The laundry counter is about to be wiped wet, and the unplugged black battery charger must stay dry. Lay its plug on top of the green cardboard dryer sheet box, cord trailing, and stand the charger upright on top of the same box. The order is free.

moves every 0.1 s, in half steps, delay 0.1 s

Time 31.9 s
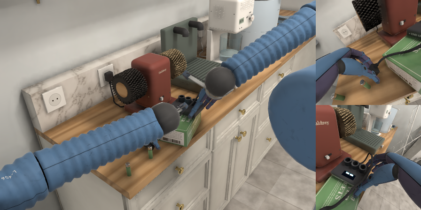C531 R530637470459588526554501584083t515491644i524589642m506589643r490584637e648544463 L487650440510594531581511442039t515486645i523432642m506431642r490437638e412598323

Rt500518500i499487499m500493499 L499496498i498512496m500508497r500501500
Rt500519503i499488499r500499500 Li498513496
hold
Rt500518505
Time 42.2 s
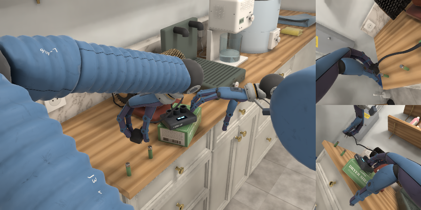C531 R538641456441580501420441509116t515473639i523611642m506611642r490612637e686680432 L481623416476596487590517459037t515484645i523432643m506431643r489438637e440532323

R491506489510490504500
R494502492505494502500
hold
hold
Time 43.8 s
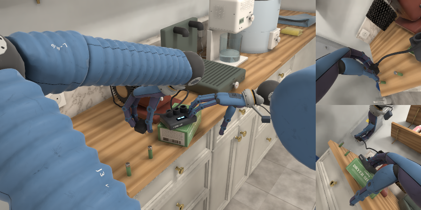C531 R537645455438579501421438502116t515473639i523613642m506613642r490612637e686683429 L486620431475596488581514443037t515484645i523432643m506431643r489438637e444534331

L525484572497526499500e524516542
Ri500497501 L527484571497526499500e526514541
Rm500497501 L530488568497526499500e525520544
L532490562496524500500e525520544
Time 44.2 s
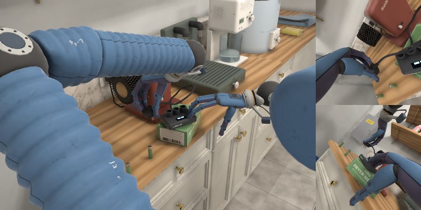C531 R537645455438579502421438503116t515473639i523613642m506613642r490612637e685684429 L491618447474596489569511428037t515484645i524432643m506431643r489438637e448536339

Ri500496501 L535494559494524500500e521534550
Rm500496501 L537494558494524500500e505560554
L538498556494524500500e497586562
Ri500496501 L537500554494522500500e500592563
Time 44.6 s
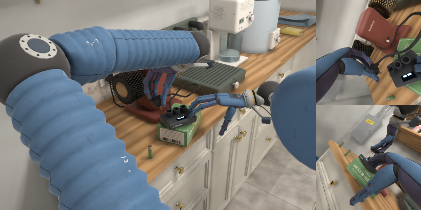C531 R537644455438579502422438503116t515473639i523612642m506612642r490612637e685684429 L499617460471595489555506417037t515484645i524432643m506431643r489438637e450547349

L538502549494520502500e510584561
Ri500495501 L537504543495516504500e521570556
Rm499496501 L539510538495510509500e537558558
L539516536493502514500e557538559
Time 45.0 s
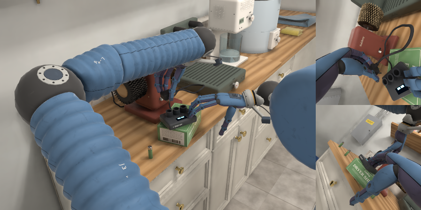C531 R537644455438578502422438502116t515473639i523611642m506612642r490612637e685684429 L506619469468594488545504411037t515484645i524432643m506431643r489438637e454562360

L540516535493500516500
L539520532493498516500t500487500e568528554
Rm500496500 L535520527493498516500e560542551
L528520521493498514500e555540544
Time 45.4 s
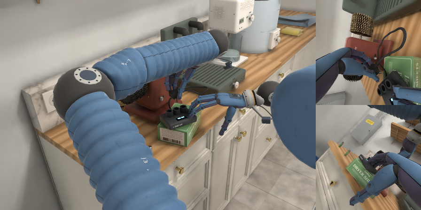C531 R537644455438578502422438502116t515473639i523611642m506611642r490612637e685684429 L514624477457588481545503411038t514484645i524432643m506431643r489438638e466567371

L521520513493500509500e546524533
L516522507493500503500
L510522502494500500500
L506524500494500500500
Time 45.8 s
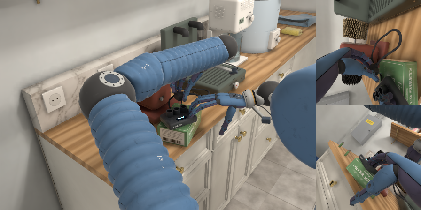C531 R537644455438578502422438502116t515473639i523611642m506611642r490612637e685684429 L517628479454586477546500411038t514484645i524432643m506431643r489438638e472571375

Rm501497501 L501512497
L501500497
hold
hold
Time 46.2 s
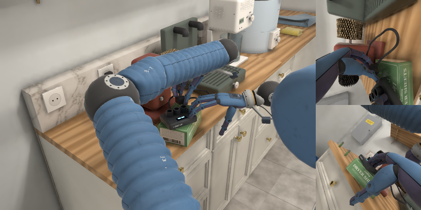C531 R537644455438578502422438503116t515473639i523611642m506611642r490612637e685684429 L518631479453585475546499411038t514484645i524432643m506431643r489438638e473572376

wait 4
Lt502486501i498511497m500507498r500499500
Ri500497501
hold
hold
hold
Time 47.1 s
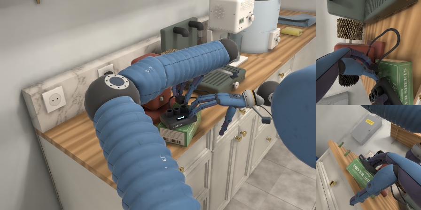C531 R537644455438578502422438502116t515473639i523611642m506611642r490612637e685684429 L518631479453585475546499411037t515483645i523432643m506431643r489438637e473572376

Rm500497500
hold
hold
Rm500497501
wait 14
Lt500487500r500499501
hold
hold
Lt501482500i499514496m500508497r500502499
hold
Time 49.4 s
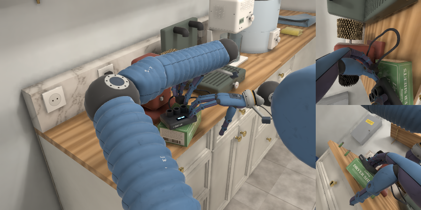C531 R537644455438578502422438502116t515473639i523611642m506611642r490612637e685684429 L518631479453585475546499411037t514484645i523432643m506431643r489437638e473572376

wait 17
Rm499497500
hold
hold
hold
Rm500497501
hold
hold
Rm501497501
hold
hold
hold
hold
Rm500497500
hold
hold
hold
hold
hold
hold
Ri499497501
hold
hold
Rm500497501
Ri500497501
hold
hold
hold
hold
hold
Ri500496500
hold
hold
Ri501497501
hold
hold
Ri500497501
hold
hold
hold
hold
hold
hold
Rm501497500
hold
hold
hold
Ri499497501
hold
Rm500498501
hold
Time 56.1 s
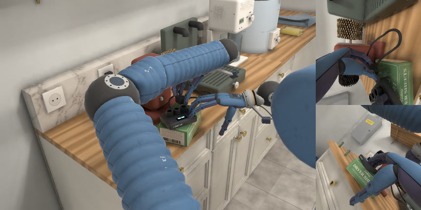C531 R537644455438578502422438502116t515473639i523611643m506611642r490612637e685684429 L518631479453585475546499411037t514483645i523432643m507431643r489438637e473572376

hold
Rm500497501
hold
hold
hold
Ri500497501
hold
Rm500497500
hold
hold
hold
hold
Ri501496501
hold
hold
hold
hold
hold
hold
Ri500497500
hold
hold
Rm500497501
Ri499497501
hold
hold
hold
hold
hold
hold
Ri500497501
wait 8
Ri501496502
hold
hold
hold
Ri500496500
hold
Ri500497500
hold
hold
hold
hold
hold
Rm500497500
Ri499497501
hold
hold
hold
Ri500497501
hold
hold
Rm501498501
hold
hold
hold
Rm500497500
hold
hold
hold
hold
hold
hold
Ri500496500
Rm500497501
hold
hold
hold
Ri500497501
hold
Ri500497502
hold
hold
hold
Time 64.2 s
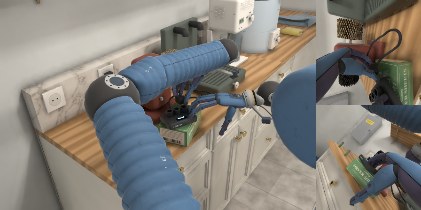C531 R537644455438578502422438502116t515473639i523611642m506611642r490612637e685684429 L518631479453585475546499411037t514483645i523432643m507431643r489438637e473572376

hold
hold
hold
hold
Ri500496500
hold
hold
hold
hold
hold
hold
Ri500497501m499497500
hold
hold
hold
hold
Rm500498501
hold
hold
Rm501497501
hold
Ri500497502
hold
hold
Ri500496501
hold
Ri500496500
Rm500497500
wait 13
Rm499498501
hold
hold
hold
Rm500497500
Ri500497501
hold
hold
hold
Rm501497501
hold
hold
hold
hold
hold
hold
hold
hold
hold
Ri499496501
Rm500497501
hold
hold
Rm500497500
hold
hold
Ri500496500
hold
hold
Ri500497501
hold
hold
hold
hold
Ri500497502
hold
hold
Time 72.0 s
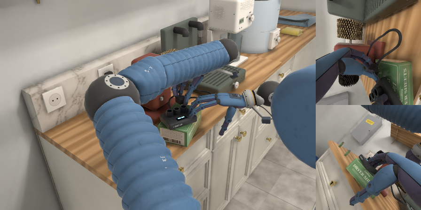C531 R537644455438578502422438502116t515473639i523611642m506611642r490612637e685684429 L518631479453585475546499411037t514483645i523432643m507431643r489438637e473572376

hold
hold
Ri501496500
hold
hold
hold
hold
Rm500498501
Ri500497501
hold
hold
hold
Ri499496501m500497501
hold
hold
hold
hold
hold
hold
Rm500497500
Ri500496501
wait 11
Ri501496501
hold
hold
hold
hold
hold
Ri500497501
hold
hold
hold
Ri499496501
hold
hold
hold
hold
hold
Ri500496501
hold
hold
hold
Rm500497501
L502496499
L506496504506502498500
L513496512511504495500
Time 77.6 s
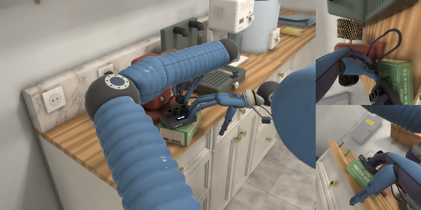C531 R537644455438578502422438502116t515473639i523611642m506611642r490612637e685684429 L519631480454585476545500411037t514483645i523432643m507431643r489438637e473572376

L518494517517508493500
L520494522518510491500
Ri501496501 L520494522520510490500
L523496523522508491500e502510504
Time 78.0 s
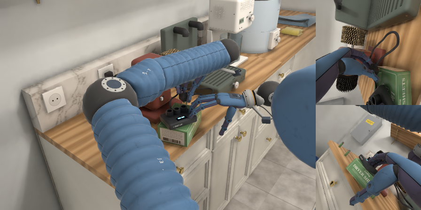C531 R537644455438578502422438502116t515473639i523611642m506611642r490612637e685684429 L523631486458590490540508409037t514483645i523432643m507431643r489438637e471574376

L524496522522508491500
L523496523520510492500
L520496522520510490500
L518494518518508491500
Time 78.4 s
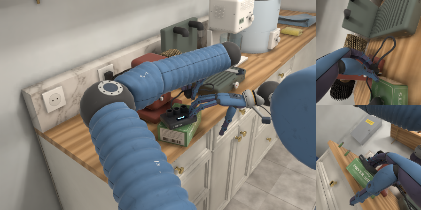C531 R537644455438578502422438502116t515473639i523611642m506611642r490612637e685684429 L528631492464593506535519408037t514483645i523432643m507431643r489438637e469576375

Ri500497500 L514496514515506494500
L507496506
Rm500498500 L498496494498500501500
L489494483490496506500
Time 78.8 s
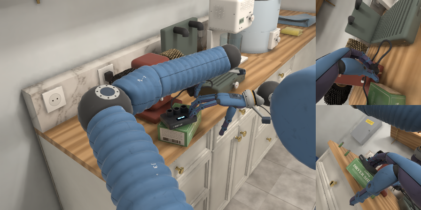C531 R537644455438578502422438502116t515473639i523611642m506611642r490612637e685684429 L529631493466593510533523408037t514483645i523432643m507431643r489438637e469578375

Ri499497501 L481494475483492511500e515512511
L480494472479490513500e516520513
L477498471477490514500e521514515
L477494471477490514500
